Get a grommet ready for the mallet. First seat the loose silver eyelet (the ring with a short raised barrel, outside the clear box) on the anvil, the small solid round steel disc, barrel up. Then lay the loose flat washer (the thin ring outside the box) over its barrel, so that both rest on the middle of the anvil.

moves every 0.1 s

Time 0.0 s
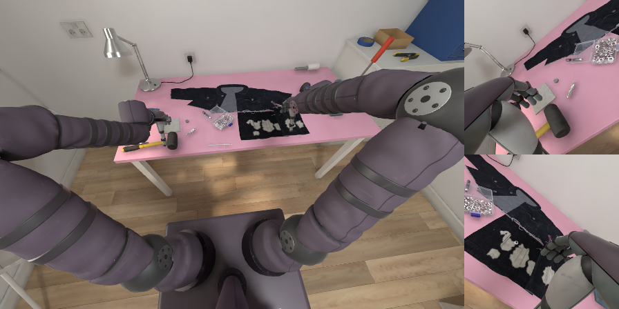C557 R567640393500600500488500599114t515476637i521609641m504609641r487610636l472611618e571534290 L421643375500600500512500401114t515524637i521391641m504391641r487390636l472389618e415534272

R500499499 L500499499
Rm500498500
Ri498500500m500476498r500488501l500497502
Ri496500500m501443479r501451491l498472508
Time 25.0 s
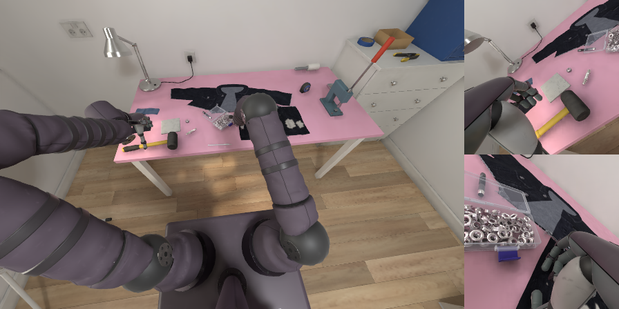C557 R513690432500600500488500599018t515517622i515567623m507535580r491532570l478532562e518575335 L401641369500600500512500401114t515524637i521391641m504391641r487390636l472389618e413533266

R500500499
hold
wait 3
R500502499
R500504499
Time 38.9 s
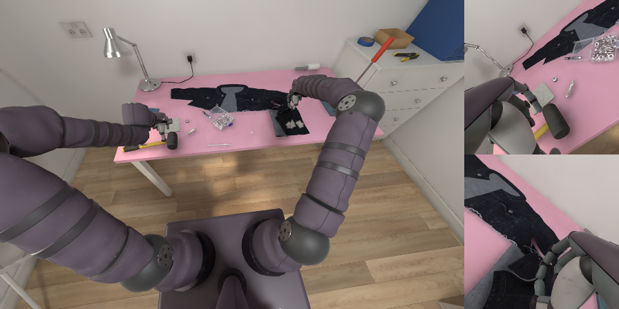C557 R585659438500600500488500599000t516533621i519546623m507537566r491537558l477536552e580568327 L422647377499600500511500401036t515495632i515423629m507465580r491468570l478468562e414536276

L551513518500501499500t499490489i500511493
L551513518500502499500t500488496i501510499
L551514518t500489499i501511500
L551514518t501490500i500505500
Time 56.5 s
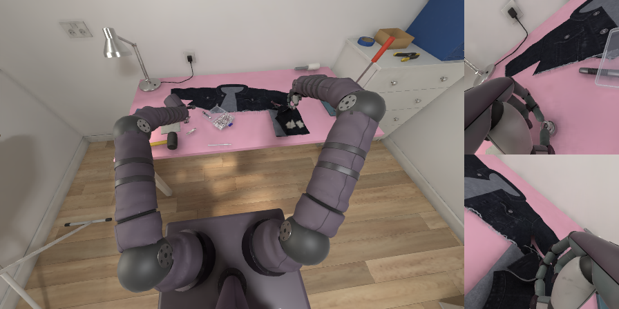C557 R585659438500600500488500599000t516533621i519546623m507537566r491537558l477536552e580568327 L424687440500600500520500402004t516473622i516444623m507464568r491465559l478466554e424591330

L500506499
L500505499
L500505498
L500504498
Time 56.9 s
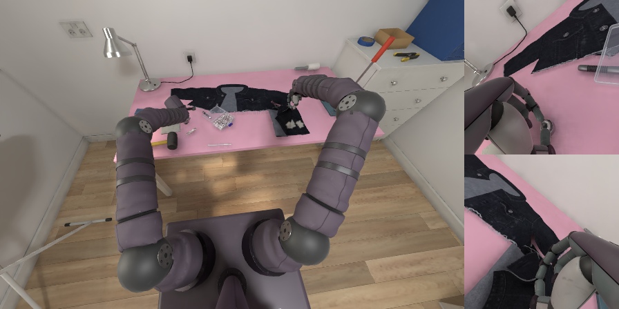C557 R585659438500600500488500599000t516533621i519546623m507537566r491537558l477536552e580568327 L424689440500600500520500402004t517473622i517445622m507463568r491465559l478465553e424592330

L500503498
L500502499
L500502499
L500503499
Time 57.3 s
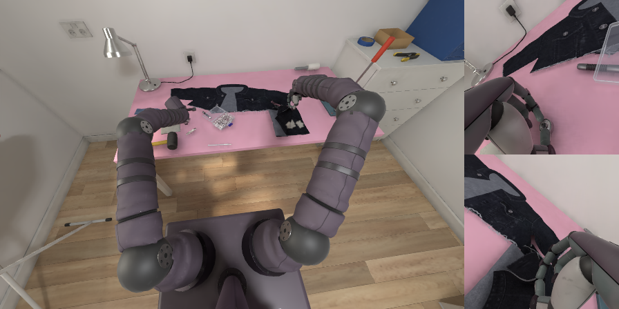C557 R585659438500600500488500599000t516533621i519546623m507537566r491537558l477536552e580568327 L424690440500600500520500402004t517473622i517445622m507463568r491465559l478465553e424592330

L500499499
hold
hold
hold
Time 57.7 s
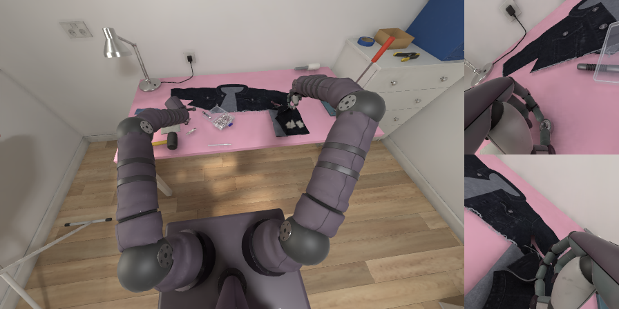C557 R585659438500600500488500599000t516533621i519546623m507537566r491537558l477536552e580568327 L424690441500600500520500402004t517473622i517445622m507463568r491465559l478465553e424593330

hold
hold
hold
L499499498
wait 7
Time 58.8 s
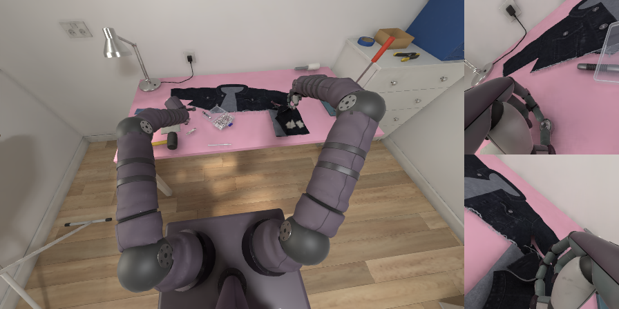C557 R585659438500600500488500599000t516533621i519546623m507537566r491537558l477536552e580568327 L424690440500600500520500402004t517473622i517445622m507463568r491465559l478465553e424592330

Lt499496498i500503499
hold
hold
hold
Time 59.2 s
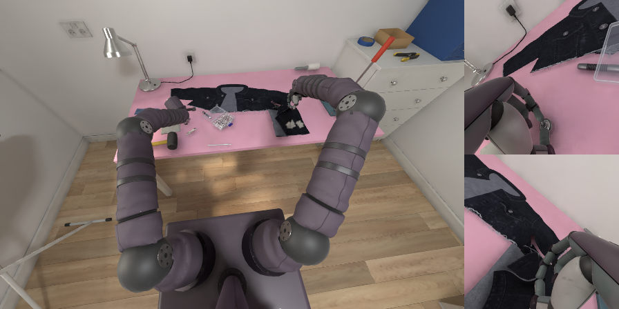C557 R585659438500600500488500599000t516533621i519546623m507537566r491537558l477536552e580568327 L424690440500600500520500402003t516472621i517444622m507463568r491465559l478465553e424592330

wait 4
Lt500498499i500503499
Lt500499500i500501500
Lt500502500i500498500
hold
hold
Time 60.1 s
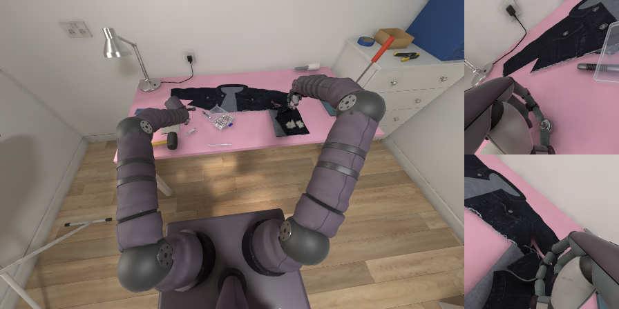C557 R585659438500600500488500599000t516533621i519546623m507537566r491537558l477536552e580568327 L424690440500600500520500402006t516474621i517443622m507463568r491465559l478465553e424592330

Li500499500m500501504r500502503l500501503
hold
Lr500501503l500501502
hold
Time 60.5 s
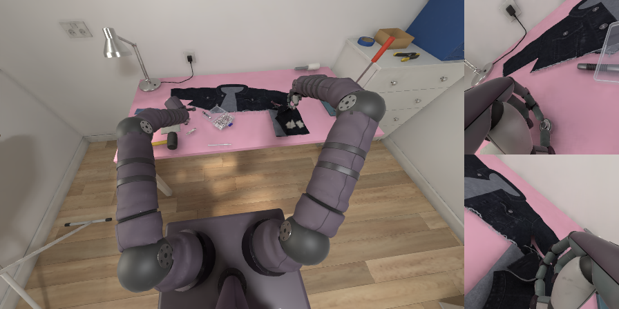C557 R585659438500600500488500599000t516533621i519546623m507537566r491537558l477536552e580568327 L424690440500600500520500402006t516474621i517442622m507464572r491466563l478466556e424592330

Ll500501501
Lm500501504r500501503l500501503
Lm500501506r500501505l500502505
Li500499500m500500506r500501505
Lt499506500i499494500r500501504l500501503
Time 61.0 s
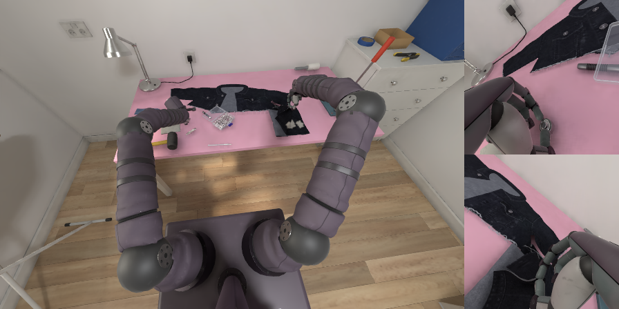C557 R585659438500600500488500599000t516533621i519546623m507537566r491537558l477536552e580568327 L424690440500600500520500402006t516474621i516442622m507465577r491467568l478468561e424592330

L500495499t499516503i499482504m500500502
L500490498t498518509i499481509l500500501
L500481498t498513507
L498473497i500495504
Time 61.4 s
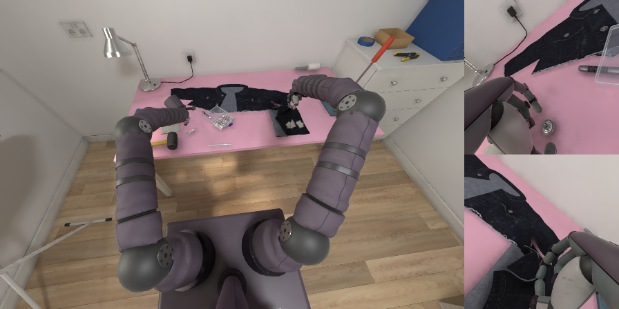C557 R585659438500600500488500599000t516533621i519546623m507537566r491537558l477536552e580568327 L424688440500600500520500402034t514492629i515422631m507465579r491468570l478468562e424591330

L493461493t500503502
L485452486t500501501
L475450478t501501501
L468454472
